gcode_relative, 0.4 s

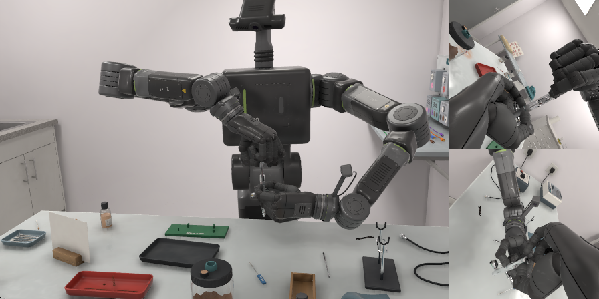R 448 -30 221, -1 7 -100, 34 94 6, 8, tips 17 30 106, 18 63 108, 6 43 74, -10 40 66, -21 39 60. L 437 -40 176, -65 -73 21, -75 67 2, 0, tips 18 -36 106, 19 -55 108, 7 -45 62, -11 -43 55, -23 -42 51. Base. Camera 1377 -72 502, -97 -5 -24, -4 100 -4

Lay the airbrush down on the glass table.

T1 G91 G1 X-0.4 Y-2.3 Z-0.1 A0.6 B-0.1 C-5.0 S0.5
T1 M100 (thumb) -0.1 0.2 0.1
T1 M100 (index) 0.1 -6.5 0.2
